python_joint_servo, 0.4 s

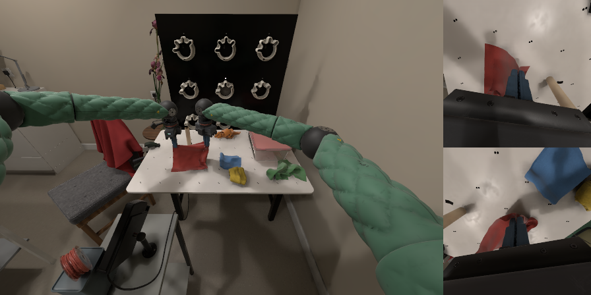R joints 80 12 -83 75 -101 92 98, 875 113 120, 0 0 -100, -58 -81 0, 2. L joints 102 43 -116 90 -81 72 137, 866 289 112, 0 0 -100, 100 6 0, 2. Torso joints 641. Base. Head 2 36. Camera 154 7 635, 80 3 -60, 4 -100 0
right.servo_j([1.402, 0.204, -1.448, 1.309, -1.762, 1.606, 1.715])
right.gripper.move(0.002)
left.servo_j([1.772, 0.752, -2.024, 1.568, -1.422, 1.253, 2.386])
left.gripper.move(0.002)
torso.move(0.641)
base.move(0.000, 0.000, 0.000)
head.move(0.035, 0.630)

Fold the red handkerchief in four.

right.servo_j([1.435, 0.205, -1.449, 1.300, -1.731, 1.620, 1.404])
right.gripper.move(0.000)
left.servo_j([1.790, 0.750, -2.012, 1.552, -1.408, 1.285, 2.368])
left.gripper.move(0.003)
head.move(0.034, 0.628)
